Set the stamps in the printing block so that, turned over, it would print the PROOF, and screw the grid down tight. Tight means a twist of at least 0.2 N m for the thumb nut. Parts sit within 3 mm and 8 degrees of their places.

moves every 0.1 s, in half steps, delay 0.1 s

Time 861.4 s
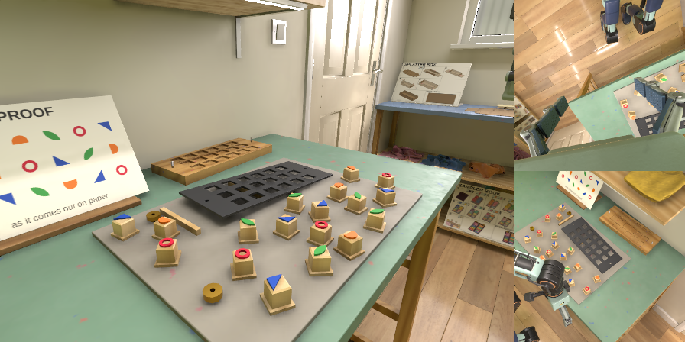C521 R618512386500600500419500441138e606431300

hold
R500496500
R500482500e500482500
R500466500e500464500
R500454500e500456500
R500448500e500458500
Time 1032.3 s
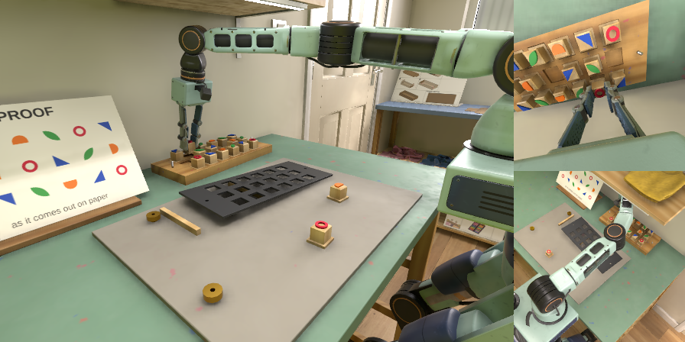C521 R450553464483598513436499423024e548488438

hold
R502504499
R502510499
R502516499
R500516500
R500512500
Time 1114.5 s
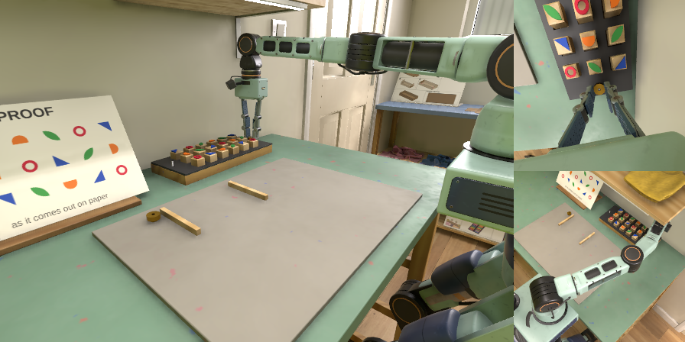C521 R496556502499600500418499557023e570493455

hold
hold
R500496500
R500486500
R499478498
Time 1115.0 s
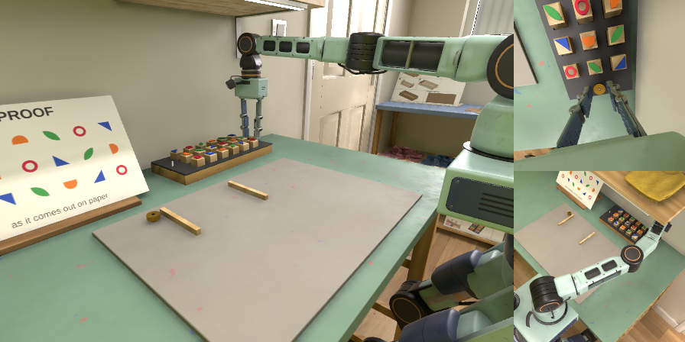C521 R496554502499600500418499557034e570492455

R499474496
R497480485499492498500
R493488468499480498500
R487494448500466500507
R485498431500448500500
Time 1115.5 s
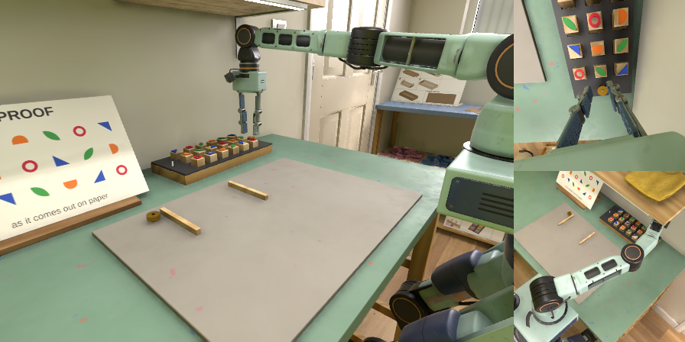C521 R494550495499600500411499545035e573489456

R482500420500436500500e521504510
R480500417497432499500e512506504
R481500419497430499500e501504502
R481500419499430498500e499500498
R482500416500430500500e494504499
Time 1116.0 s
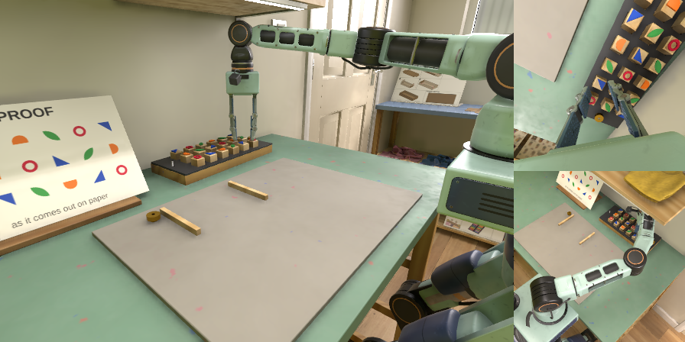C521 R489550473499600500402499482041e575489457

R481500419498432501500
R481500419497430499500
R481500419499430498500e482502491
R480500417499432498500e481504489
R481500419497432499500e475506488
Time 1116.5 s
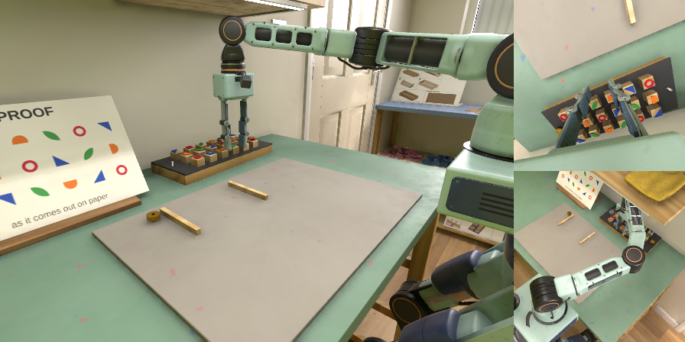C521 R484550451499600500433500426041e572490455

R480500417497430499500e477504487
R480500417500430500500e476502485
R480500417500430500500e468502481
R481500419500432500500e467502479
R481500419500432500500e465502477
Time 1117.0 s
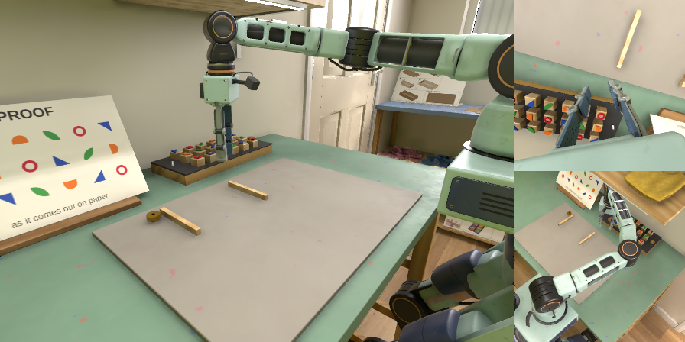C521 R478550428499600500493500400041e563490451

R481500419497432499500e467502476
R481502419497432499500e466504475
R482506420500434500500e461508471
R484512426500444500500
R485522438500464500500
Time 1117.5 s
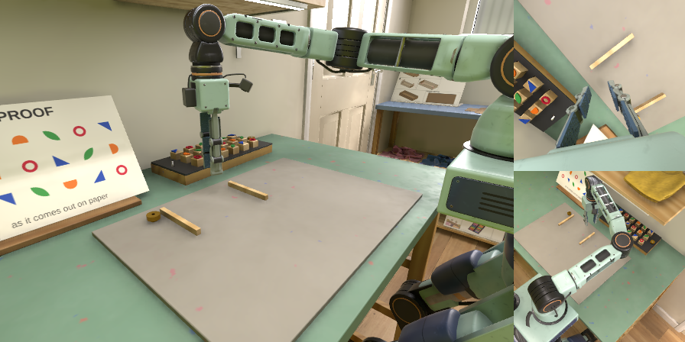C521 R473551407500600500552500415041e553491443

R488524457500482500500
R495522475
R499514491
R499506498
R500502500498500501500
